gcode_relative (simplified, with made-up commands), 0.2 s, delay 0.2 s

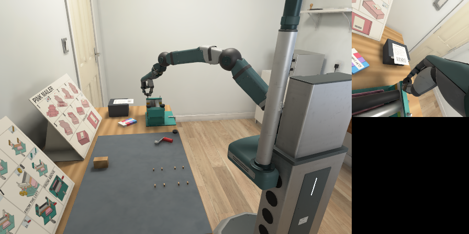R 636 430 130, 2 1 -100, 81 59 2, 9, tips 16 30 124, 16 63 125, 7 45 63. Base. Camera -608 740 527, 86 -34 -39, -36 -93 1

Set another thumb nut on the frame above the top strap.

G91 G1 X0.1 Y0.3 Z-1.4 A0.1 B-0.1 C0.0 S0.0
